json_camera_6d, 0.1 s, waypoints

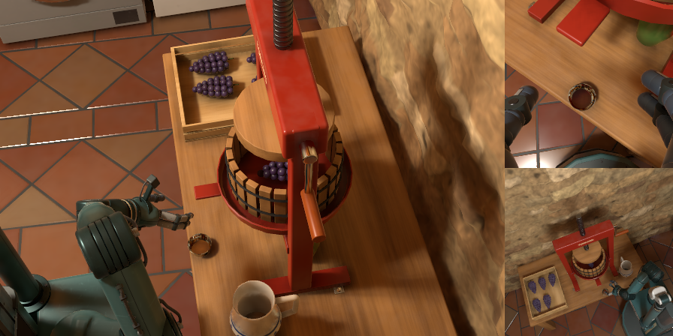R -174 90 1582, 60 -2 80, 70 49 -52, 76, tips 0 -46 122, 10 45 123, -10 44 123. Camera 2137, -4 -56 -82
{"arm": {"position": [-0.174, 0.090, 1.582], "rotation": [0.377, -0.872, -0.311, 0.704, 0.488, -0.516], "gripper": 0.076, "thumb": [0.000, -0.046, 0.122], "index": [0.010, 0.045, 0.123], "middle": [-0.010, 0.044, 0.123]}}

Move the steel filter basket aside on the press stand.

{"arm": {"position": [-0.173, 0.108, 1.609], "rotation": [0.377, -0.872, -0.311, 0.704, 0.489, -0.516], "gripper": 0.075, "thumb": [0.000, -0.045, 0.122], "index": [0.010, 0.045, 0.123], "middle": [-0.010, 0.044, 0.123]}}
